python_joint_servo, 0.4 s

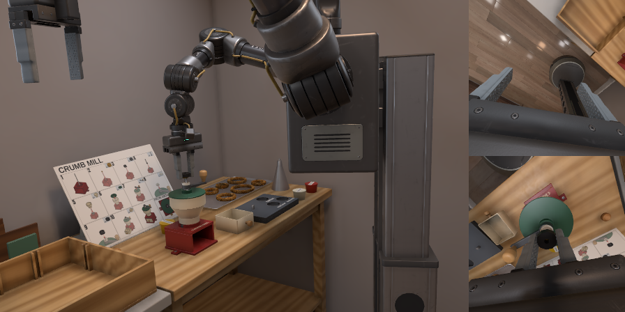R joints 110 25 -119 115 -64 8 -140, 476 -190 231, 0 1 -100, 68 73 1, 29. L joints -21 147 29 91 -83 51 120, 462 429 546, 0 0 -100, 0 -100 0, 110. Torso joints 817. Base. Camera 57 1052 539, 20 -96 -20, -98 -19 -6
right.servo_j([1.927, 0.442, -2.080, 2.008, -1.116, 0.144, -2.444])
right.gripper.move(0.029)
left.servo_j([-0.367, 2.561, 0.507, 1.580, -1.455, 0.895, 2.089])
left.gripper.move(0.110)
torso.move(0.817)
base.move(0.000, 0.000, 0.000)

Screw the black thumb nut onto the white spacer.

right.servo_j([1.920, 0.440, -2.081, 2.008, -1.114, 0.136, -2.442])
right.gripper.move(0.000)
